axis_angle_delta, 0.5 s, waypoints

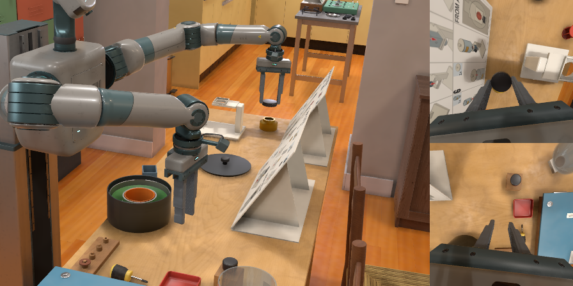R 562 -320 151, 0 0 -100, -13 -99 0, 40. L 538 698 141, 0 -1 -100, -94 -35 1, 57. Base. Camera 979 -1506 846, -26 89 -37, 95 31 6

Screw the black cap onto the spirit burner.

right position: 0.0 0.0 0.0; rotation: 0.20 0.98 0.02 0.1
left position: -0.6 5.9 -5.6; rotation: 0.03 0.00 1.00 31.1; gripper: 4.7
base: 0.0 0.0 0.0
